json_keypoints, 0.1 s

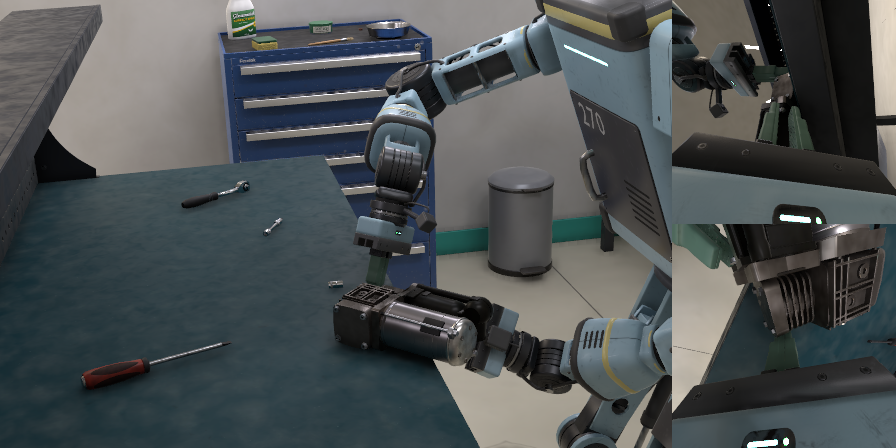R 474 -54 38, 30 29 -91, 62 66 42, 0. L 375 -6 1, 88 -20 43, 47 50 -73, 15. Base. Camera 712 1391 697, -12 -93 -34, -99 14 -5
{"right": {"points": [437.2, -89.5, 146.5, 467.5, -61.0, 33.5, 479.9, -47.8, 41.9]}, "left": {"points": [269.4, 18.7, -50.0, 383.3, 2.9, -11.7, 367.0, -14.4, 13.9]}, "base": [0.0, 0.0, 0.000]}

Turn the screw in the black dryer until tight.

{"right": {"points": [436.8, -88.8, 146.5, 467.1, -60.2, 33.5, 479.5, -47.0, 41.9]}, "left": {"points": [270.6, 17.0, -49.1, 380.9, -2.1, -4.8, 371.5, -11.9, 9.9]}, "base": [0.1, 0.1, 0.000]}
